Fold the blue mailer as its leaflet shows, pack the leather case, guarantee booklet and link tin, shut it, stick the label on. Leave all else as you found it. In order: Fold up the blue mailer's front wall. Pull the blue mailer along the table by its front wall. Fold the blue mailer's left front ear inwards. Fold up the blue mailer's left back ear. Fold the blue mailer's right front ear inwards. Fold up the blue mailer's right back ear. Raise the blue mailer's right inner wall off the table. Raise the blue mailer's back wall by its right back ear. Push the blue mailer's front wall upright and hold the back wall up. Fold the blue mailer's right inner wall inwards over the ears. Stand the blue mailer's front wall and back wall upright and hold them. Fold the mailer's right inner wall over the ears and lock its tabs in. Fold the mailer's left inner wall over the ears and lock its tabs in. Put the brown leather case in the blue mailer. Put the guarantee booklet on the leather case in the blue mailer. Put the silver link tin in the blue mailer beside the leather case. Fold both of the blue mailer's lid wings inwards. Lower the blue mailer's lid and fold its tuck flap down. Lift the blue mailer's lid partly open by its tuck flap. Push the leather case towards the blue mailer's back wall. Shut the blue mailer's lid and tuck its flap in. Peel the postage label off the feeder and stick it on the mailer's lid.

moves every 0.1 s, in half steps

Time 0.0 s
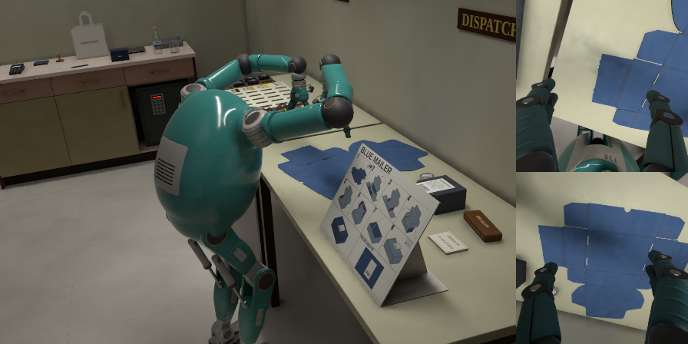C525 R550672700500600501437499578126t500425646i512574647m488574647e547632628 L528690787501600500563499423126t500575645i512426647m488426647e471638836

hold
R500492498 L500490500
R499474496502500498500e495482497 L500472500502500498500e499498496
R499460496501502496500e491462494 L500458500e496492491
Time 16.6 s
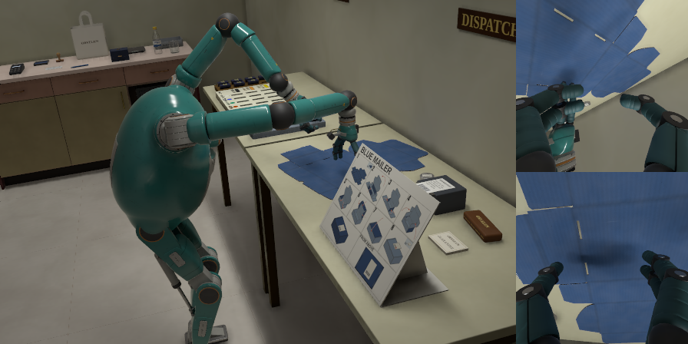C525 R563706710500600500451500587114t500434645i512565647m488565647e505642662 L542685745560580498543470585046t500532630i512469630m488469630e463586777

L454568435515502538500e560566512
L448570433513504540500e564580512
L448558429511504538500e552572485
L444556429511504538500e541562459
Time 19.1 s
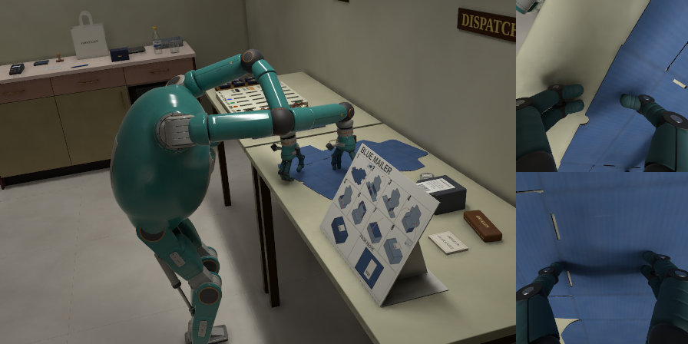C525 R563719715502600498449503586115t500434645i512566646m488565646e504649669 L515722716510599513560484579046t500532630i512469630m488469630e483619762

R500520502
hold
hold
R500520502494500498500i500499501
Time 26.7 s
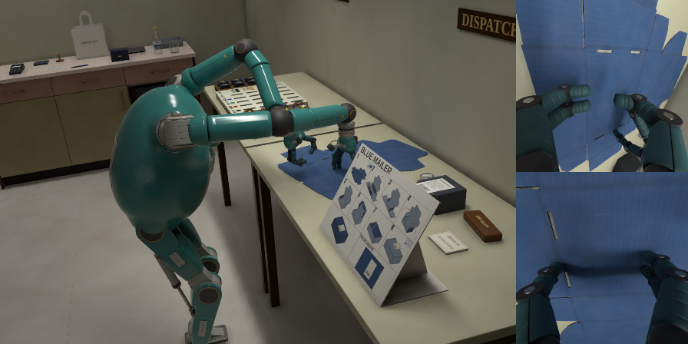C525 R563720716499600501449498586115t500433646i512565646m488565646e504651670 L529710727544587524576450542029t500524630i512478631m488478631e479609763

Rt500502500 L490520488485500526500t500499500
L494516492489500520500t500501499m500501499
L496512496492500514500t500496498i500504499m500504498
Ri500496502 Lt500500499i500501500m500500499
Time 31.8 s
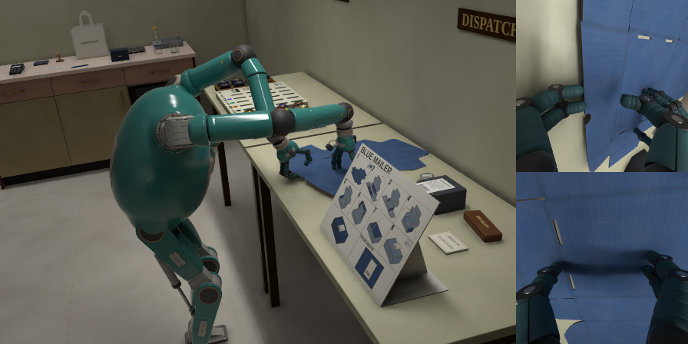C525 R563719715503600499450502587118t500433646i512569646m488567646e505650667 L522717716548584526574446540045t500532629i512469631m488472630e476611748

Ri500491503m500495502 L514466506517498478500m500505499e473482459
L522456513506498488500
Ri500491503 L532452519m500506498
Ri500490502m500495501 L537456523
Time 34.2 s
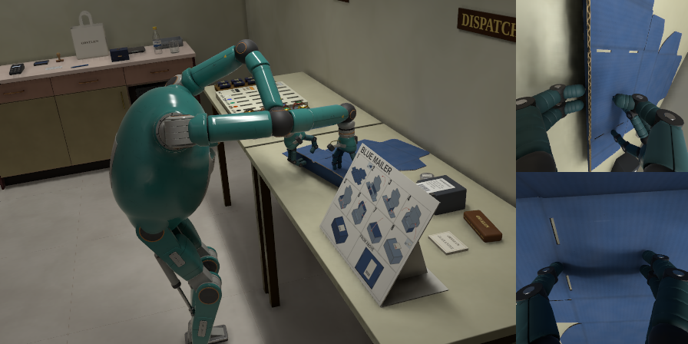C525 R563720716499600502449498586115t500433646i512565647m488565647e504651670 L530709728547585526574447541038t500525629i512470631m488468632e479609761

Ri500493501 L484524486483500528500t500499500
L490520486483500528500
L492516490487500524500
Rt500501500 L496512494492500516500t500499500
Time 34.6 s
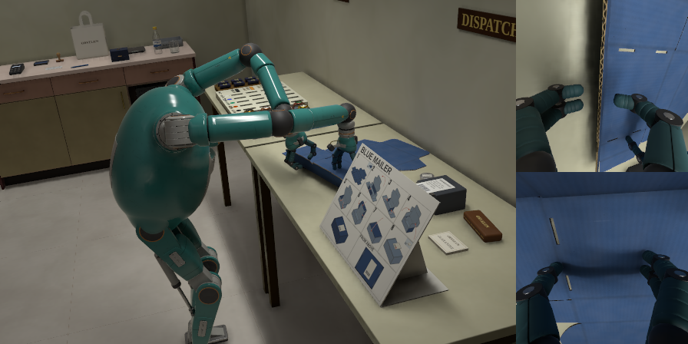C525 R563720716499600502449498586115t500433646i512565647m488565647e504651670 L527713725531593518582464545038t500524629i512469631m488468632e482614769

R502518498 L498508498496500508500
Rm500500501
Rm500500501 L502502500t500501499i500504499m500503499
Rm500499500 Lt500502500i500503500m500502499
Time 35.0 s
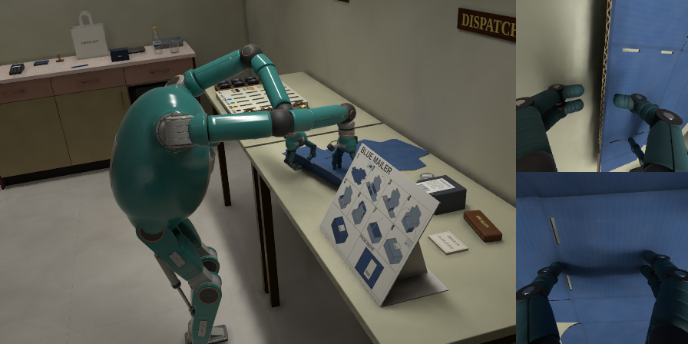C525 R563720716500600502449498586115t500434645i512565646m488565647e504651670 L527714725528595516583468546037t500524629i512471630m488469631e482615770

Rm500499500 Lt500499500i500510500m500510499
Lt500499501i500505501m500511500
Lt500499500i500505500m500505500
Lt500499500i500504500m500505500
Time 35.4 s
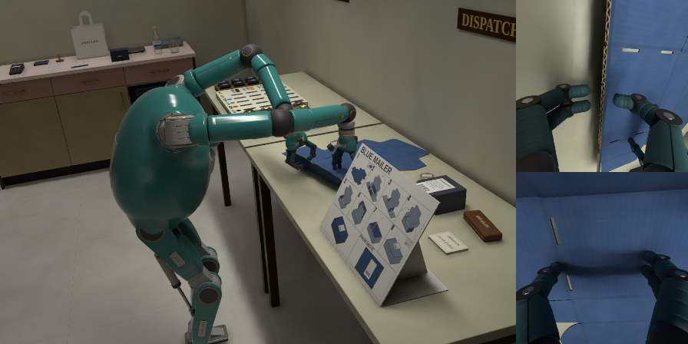C525 R563720716500600502449498586115t500434645i512565646m488565646e504651670 L527714725528595516583468546029t500523629i512477631m488477631e482615770

Rm500500501 L502504500
Lt500502499i500501499m500501499
Lt500494496i500507497m500507497
Ri500493502 Lt500499500i500501500m500501500
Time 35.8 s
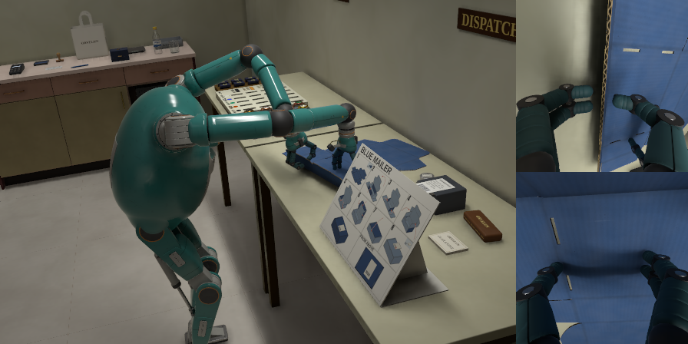C525 R563720716500600502449498586115t500434645i512565646m488565647e504651670 L527714725528595516583468546021t500520627i512482629m488482629e483615770

L504500500t500498500i500502500m500502500
Rm500499500 L510500506498500506500t500498502i500503501m500503501
R502516500 L518500512494500510500t500497501i500504501m500504501
R502504502 L516502512t500496501i500504501m500504501
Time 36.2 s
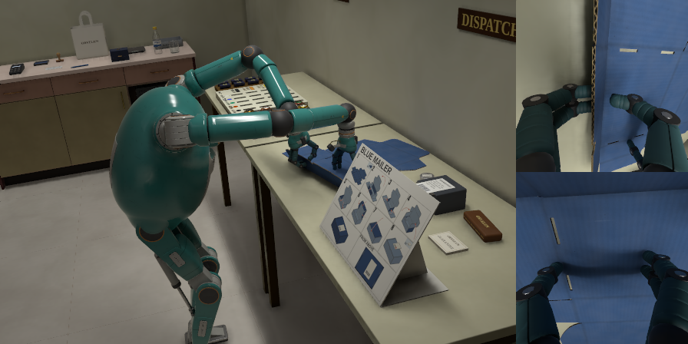C525 R563720716500600502449498586114t500434645i512565646m488565647e504651670 L529714726524596514584472547016t500518629i512485630m488485631e483617772

R504488502 Lt500496500i500505500m500505500
R504474502i500494502 Lt500496500i500499500m500499500
R504462504t500499500i500501500m500501500 L500498500t500496500i500498500m500498500
R500462504i500505499 Lt500496500i500498500m500498500
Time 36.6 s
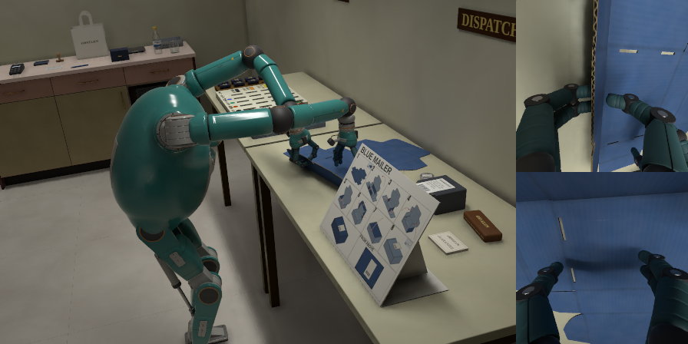C525 R564714717501600499449501586113t500433645i512561648m488565647e504648671 L529714726524596513584472547011t500513629i512485631m488485631e483617773

R500466504500500500500 L500502500500500502500t500496500
R500480500i500504499 Lt500496500
Lt500496500
Lt500497500
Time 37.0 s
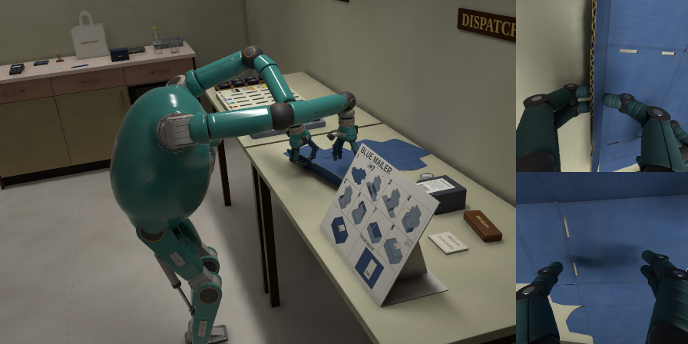C525 R564710717501600499449501586115t500433645i512565647m488566647e504646671 L529714726523596513584473547006t500508629i512485631m488485631e483617773

Lt500497500
Lt500500499i500502499m500502499
R500502500 Lt500494495i500508496m500508496
L498502500t500498500i500505500m500505500
R502504500 Lt500501502i500501501m500501501e498494494
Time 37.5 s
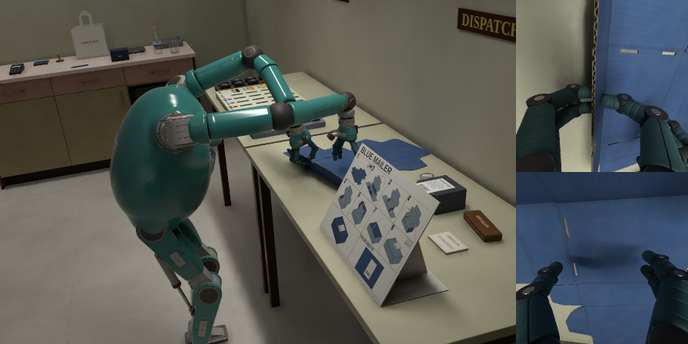C525 R564710717501600499449501586116t500433645i512565647m488566647e504646671 L529714726523596513584473547000t500506628i512488630m488488630e483617773

Lt500497497i500503498m500503498
Lt500490491i500509494m500509494
Lt500485488i500513492m500513492
Lt500486489i500512493m500512493
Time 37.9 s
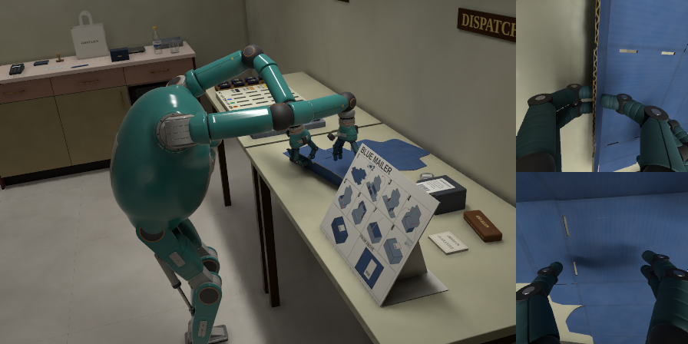C525 R564710717501600499449501586116t500433645i512565647m488566647e504646671 L529714726524596514584473546000t500505627i512490629m488489629e483616772

Lt500485489i500512493m500513493
R496502502500502500500 L496502502500502500500i500512494
R482502504500508500500e503486480 L484502510500508500500
R468502505500512500500 L473502519500512500500
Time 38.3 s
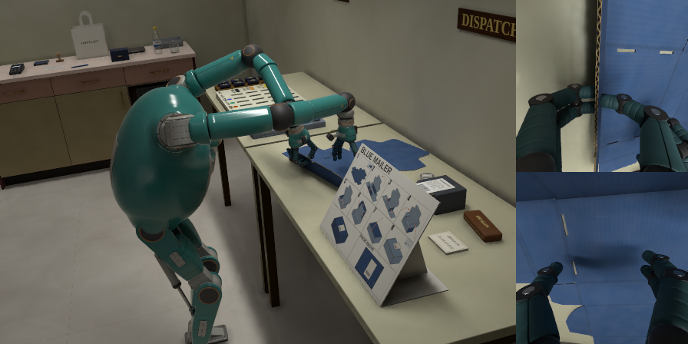C525 R563710717501600499451501587116t500433645i512565647m488566647e504645670 L528714727524596513585472544000t500505628i512490629m488490629e483615773

R462500507500514500500 L469502525500514502500
R460504509502516500500 L469502525500514502500
R462502507502516500500 L469502527500514500500
R462500507500514502500 L471502527500516500500
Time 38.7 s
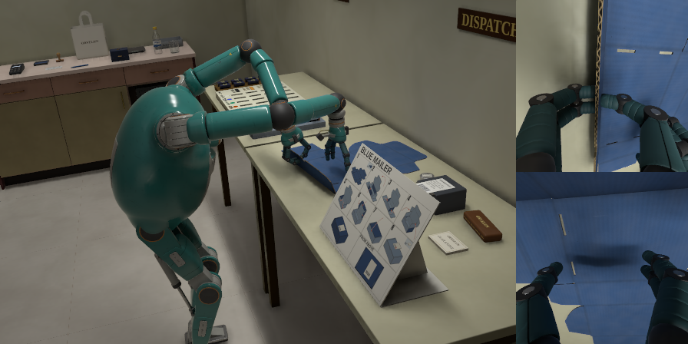C525 R554710718501600500461501592116t500433645i512565647m488566647e505642661 L521714732526596511589472535000t500505628i512490629m488490629e481611780

R464500509500514502500 L471502525500516502500
R464500509500514500500 L471502525500514502500
R462500507502514500500 L469502525498514502500
R462500507502514500500 L469502525500516502500
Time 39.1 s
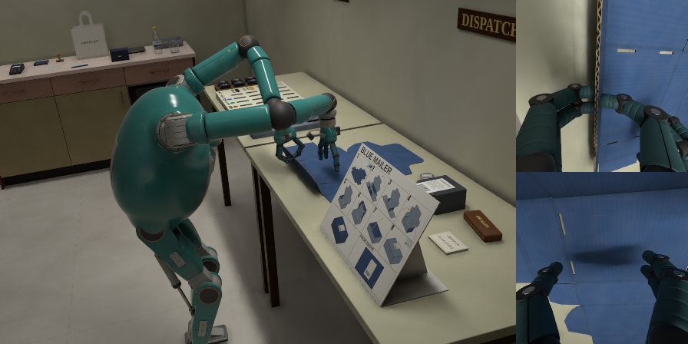C525 R546710720501600500471501596116t500433645i512565647m488566647e505641657 L515714738526596507593473525000t500505628i512490629m488490629e479609786

R462502507500516502500e498486488 L469502525500516500500e487486524
R462502509500516502500 L471502525500514500500e489486524
R462500509500514500500 L471502525500514502500e489490526
R466500507500512500500 L473502523500514502500
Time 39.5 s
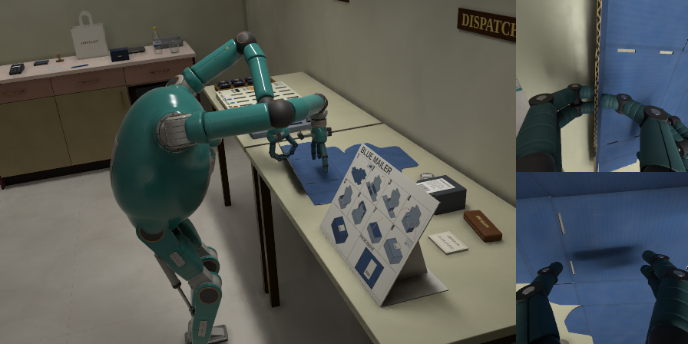C525 R537710721501600500483501598116t500433645i512565647m488566647e504638654 L509714743527596504595472514000t500505628i512490629m488490629e476606792

R480500503500508500500 L484502514
L494502504
hold
hold
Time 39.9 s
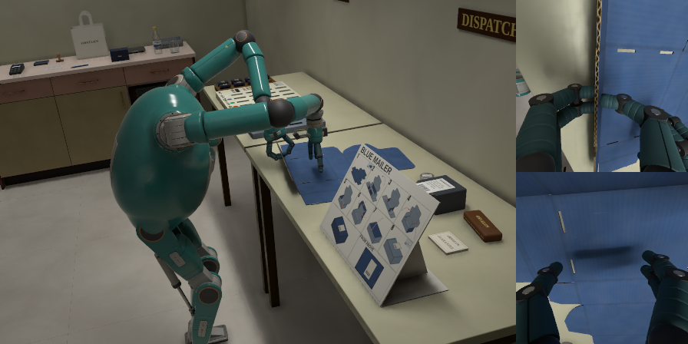C525 R535710721501600499486501599116t500433645i512565647m488566647e504637654 L507714745527596503596472511000t500505628i512490629m488490629e475605794

hold
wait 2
R502498502
hold
hold
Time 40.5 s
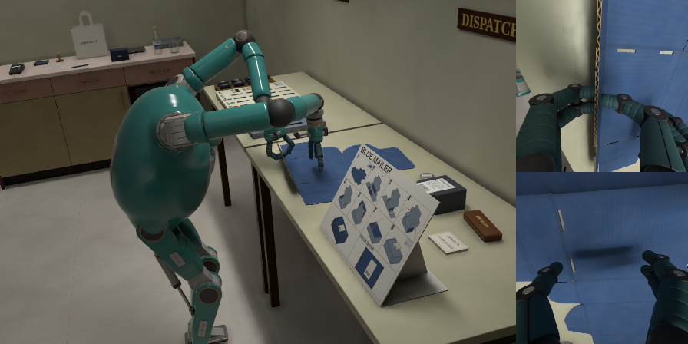C525 R535710722501600499486501599116t500433645i512565647m488566647e504637654 L507714745527596503596473511000t500505628i512490629m488490629e475605794

R498504500
R494528496
R490554494502500502500 Lt500488491i500510495m500509495
R492554494 Lt500496497i500504498m500503498
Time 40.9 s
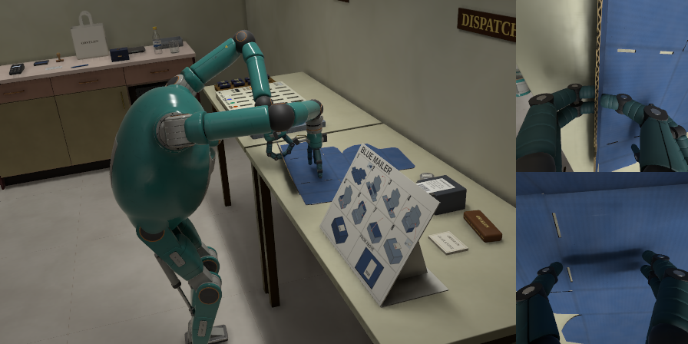C525 R533717721499600500486500599116t500433645i512565647m488566647e504640653 L507714745527596503596473511000t500505628i512490629m488490629e475605794

R498538498 L502506504498500504500t500501500i500499500m500499500
R500518500 L505522534498500518500t500502500i500498500m500498500
L512540570497500532500t500503500i500497500m500497500
L514544590495500536500t500504500i500496500m500496500
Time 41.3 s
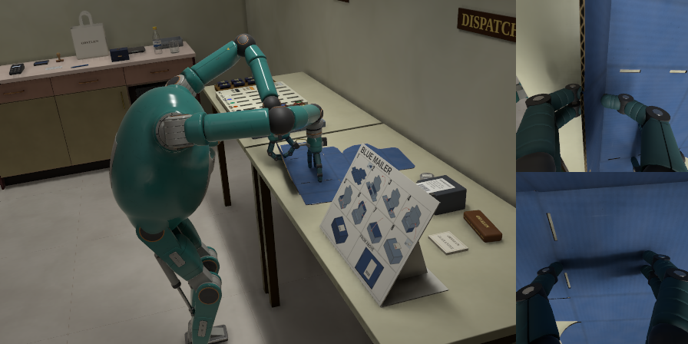C525 R533719721500600501486499599116t500433645i512565647m488566647e504643653 L507719754511599502599489511004t500508628i512487630m488487630e475610801

Rt500501500 L510536590495500530500t500515501i500487500m500487500e490546572
Rm500499500 L504520584498500518500t500522503i500478502m500478502e480526562
L500506574t500520503i500482502e475510551
L503498554500500502500i500492500m500489501e477500537
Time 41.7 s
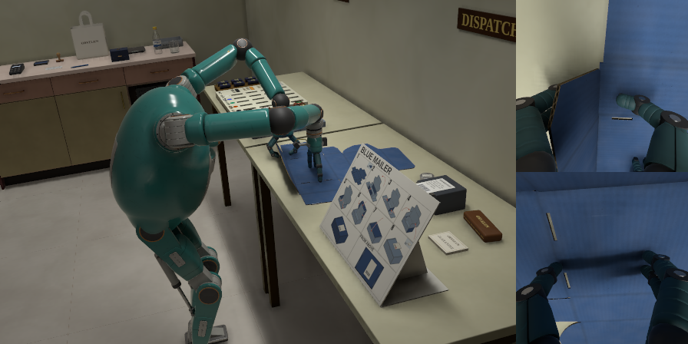C525 R533720721499600501486499599116t500433645i512565647m488565647e505643652 L508723770500600500599500511041t500527630i512469631m488469631e472617815

Rt500502501 L499502532i500500499m500500499
L500500514t500503500
L502500504t500503501
Lt500501499
Ri500501500 Lt500500499
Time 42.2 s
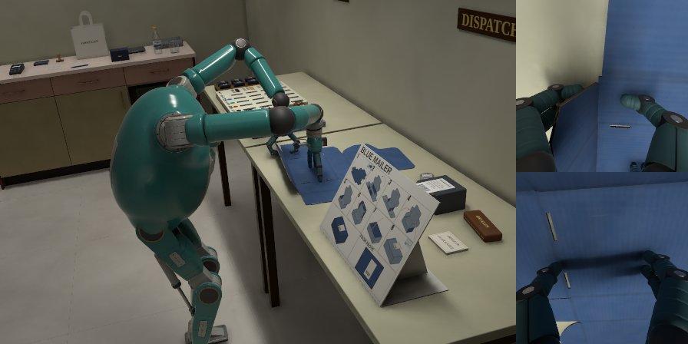C525 R533719721500600501486499599116t500433645i512565647m488565647e505643652 L507723774499600500599501511047t500533630i512469630m488468630e470617818

Rt500503501 Lt500498500i500502500m500502500
Lt500495499i500504499m500504499
L502500500t500500499i500499500m500500501
R498512500498500500500m500501500 L504498500i500499500m500499500
Lt500502500
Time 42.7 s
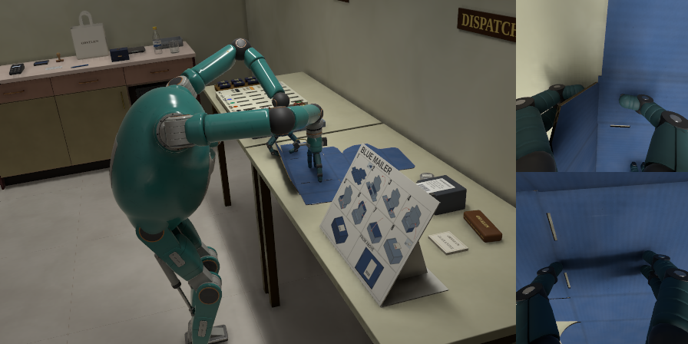C525 R533719721500600501486499599116t500433645i512565647m488565647e505643652 L507723774499600500599501511043t500531629i512470630m488470631e470617818

Lm500499500
Rt500503501m500499500
Rm500499500
L518494504
L546482513500500498500
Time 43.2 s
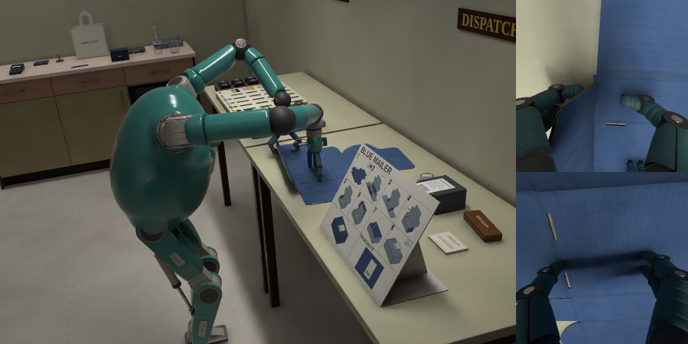C525 R533719721500600501486499599116t500433646i512565647m488566647e505643652 L510722775500600500599500511046t500532629i512470630m488469631e470617818

L566476510498498498500
L574474496e517506478
Rt500504501 L569476474494500500500
L559480453490500498500m500503499
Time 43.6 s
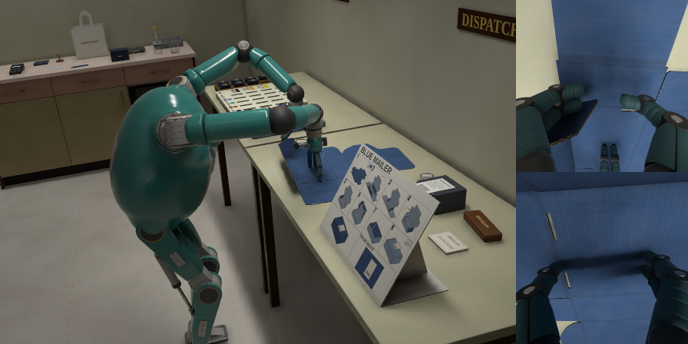C525 R533719721500600501486499599116t500433646i512566646m488565647e505643652 L525716772500600497599500512047t500532629i512470630m488467631e473619814

L542488441486500498500
L526490431484500498500m500503499e517512476
L506500426484500498500e515506476
L486508426486500498500e511502480
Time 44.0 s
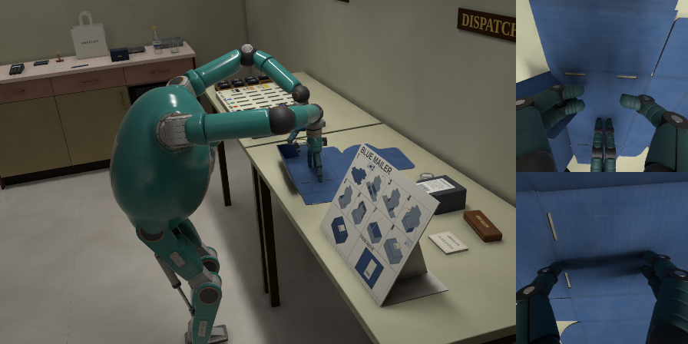C525 R533719721500600501486499599116t500433646i512566646m488566646e504643652 L529715758502599487599500512045t500532629i512470630m488470630e477622809

L472518439492500500500e508502484
Rt500504500 L471518459e504496488
L477516477498500500500m500499500e502496492
L488506492e500498498
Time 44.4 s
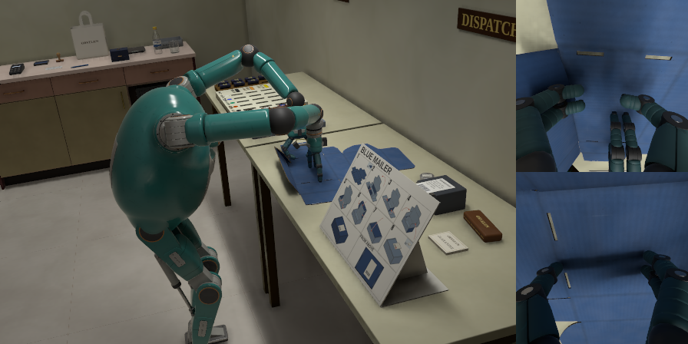C525 R533720721500600501486499599115t500434645i512566646m488566646e505643652 L523718748502598483599500512045t500532629i512470630m488470630e479622806

Rt500504501 L508496506
L529486525m500499501
L543478537502498500500m500499501
Ri500499501 L543478545506496500500m500499501
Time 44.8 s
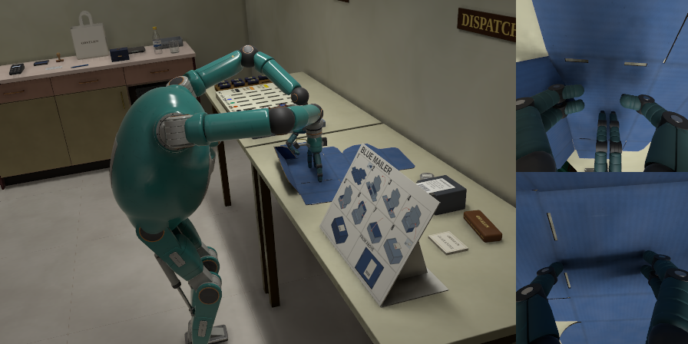C525 R533720721500600501486499599115t500434645i512566646m488566646e505643652 L529715754502599484599500513046t500532629i512470630m488469631e478623808

L539478545508484502500
Rt500503502 L539476537508462502500e500482486
L541472527506446502500e503478478
L541470523506438500500e503480478
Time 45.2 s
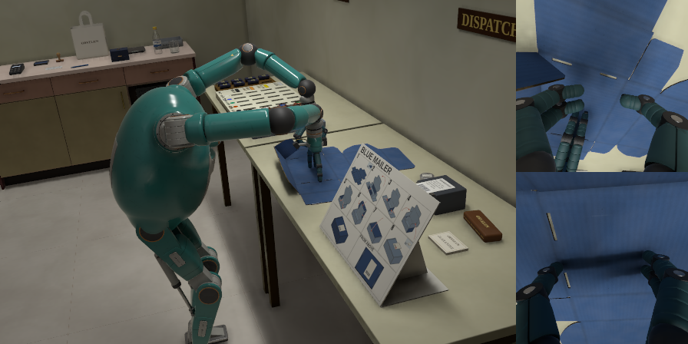C525 R533719721500600501486499599115t500433646i512565647m488566646e505643652 L538709761505599490591500542046t500532629i512470630m488469631e478621806

L539476523504436502500e503486480
L539482525502434502500e505492480
L537492527502434502500e506500482
L535498531500436504500e508506484
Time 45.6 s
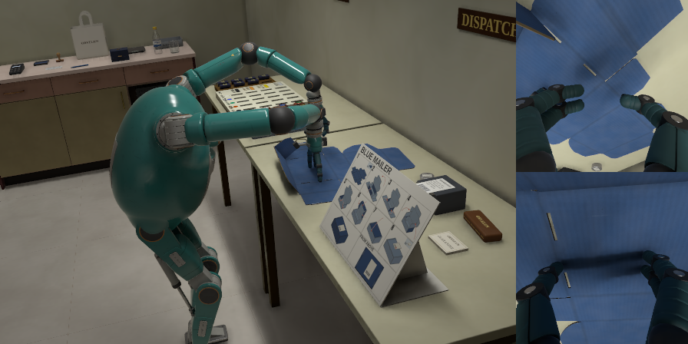C525 R533719721500600501486499599115t500434646i512565647m488566646e504643653 L546705767507600494560500580046t500532629i512470630m488469631e479619802

Rt500503500 L533510537500436506500
L535520541498436504500e512534498
L533528545498436504500
L531534547496436506500
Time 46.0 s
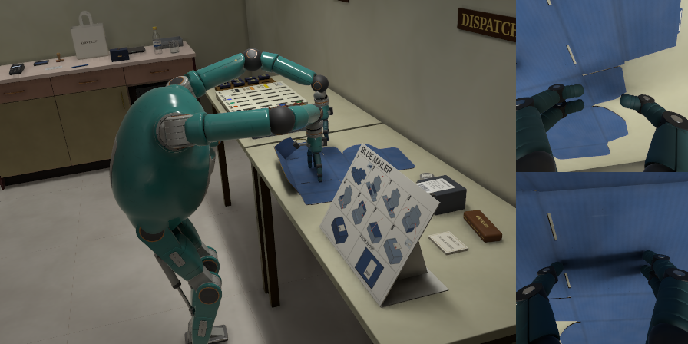C525 R533719721500600501486499599115t500434645i512565647m488566646e505643652 L553710776505600496516503599046t500532629i512470630m488469631e482625800

Ri500500499 L527548539496444506500
L521568529498458504500
L512572516500476502500
L506554508500490500500
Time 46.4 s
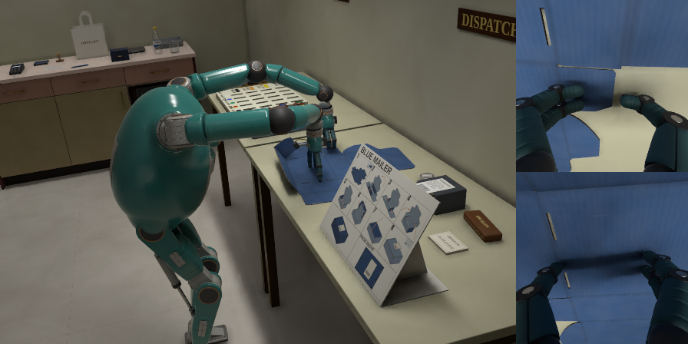C525 R533720721500600501486499599115t500434645i512565646m488566646e505643653 L556723781504600495488505599046t500532629i512470630m488469631e485638798

Rt500503501i500500501 L504528502
L502514502i500499501
hold
hold
R500516500t500502501 L500510492i500498502
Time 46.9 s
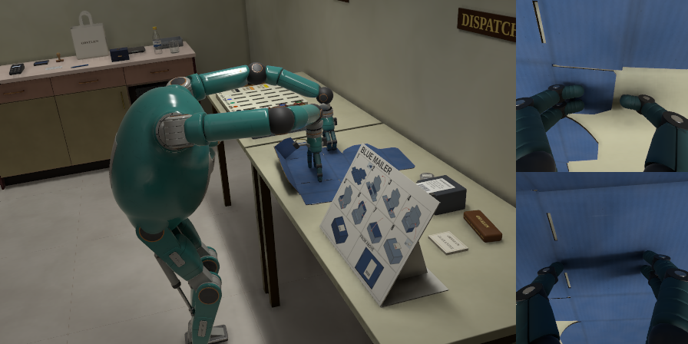C525 R533719721500600501486499599115t500434646i512566646m488566646e504643653 L556724781504600495488506599045t500532629i512470629m488469630e485640798

R500522500 L500508482498502500500
L501504474t500500501
L501500476494502500500i500497502
L500492486470502497500m500499500
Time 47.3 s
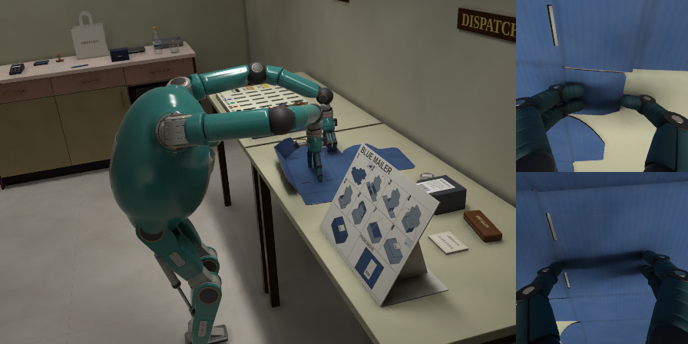C525 R533719721500600501486499599115t500433645i512565646m488565646e505643653 L556723778505600493488507599048t500534630i512469631m488469631e485639798

L500484494444504495500t500498501
L500476500432504492500i500501499
L500470500434504492500t500495500e466558573
L500466494448502493500t500494499e475550551
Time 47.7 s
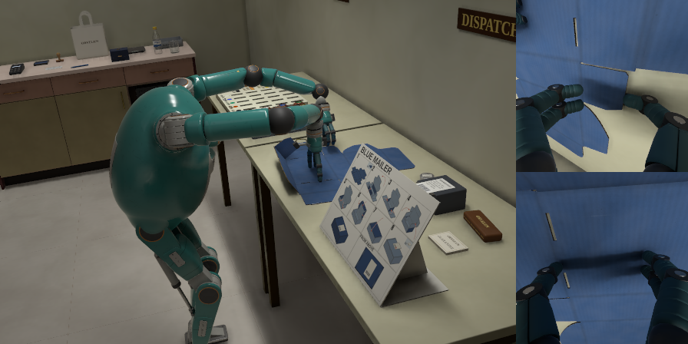C525 R533719721500600501486499599115t500433645i512565646m488565646e505643653 L556718778509588453491548587051t500537631i512469631m488468631e479648814

Ri500501501 L502462488466502495500t500492499e483530530
L505454474482502498500t500492498e492506512
Rt500504501 L505456462t500492498
L505458452t500492499
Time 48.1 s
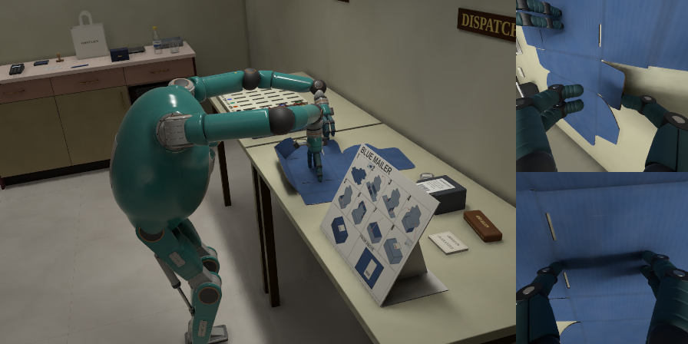C525 R533719721500600502486498599115t500433645i512565647m488565646e505643652 L556709776511580440492560579046t500532628i512469631m488468631e477649818

Ri500502500 L505468448
L505476446
L507484446498502500500t500501502
L507500446500502500500t500504503
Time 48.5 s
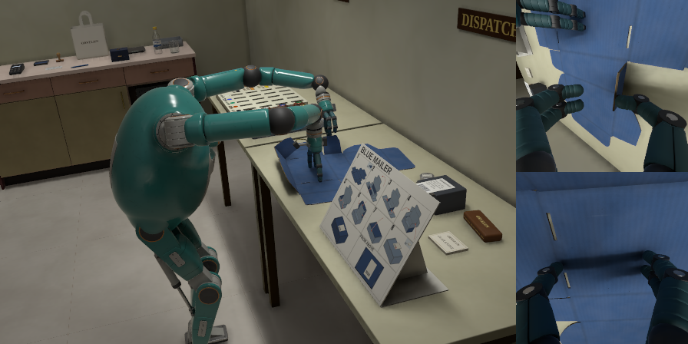C525 R533719721500600501486499599115t500434646i512565647m488565646e505643652 L557703766510579440492561579040t500525627i512469631m488468631e479646815

L507514448506502500500t500505503
L507524450514500500500t500505502
L507528452522500503500t500504501e521484453
L507532452528500505500t500503501
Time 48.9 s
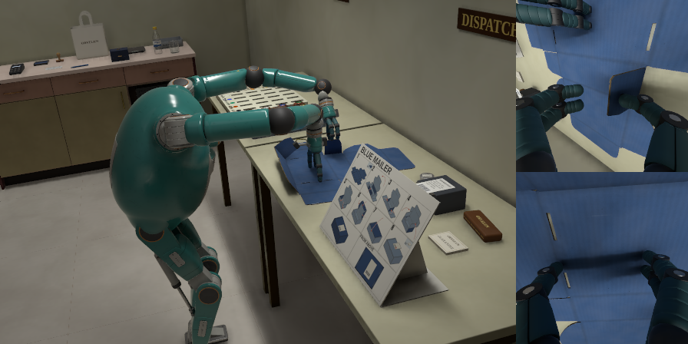C525 R533719721500600501486499599115t500433646i512565647m488565646e505643652 L558707755509585448492553585045t500531630i512469631m488468631e482645807

Ri500501500 L509532454530498505500t500502500
L509538458526498503500t500502500
L507542464520500501500
L505536476510500500500
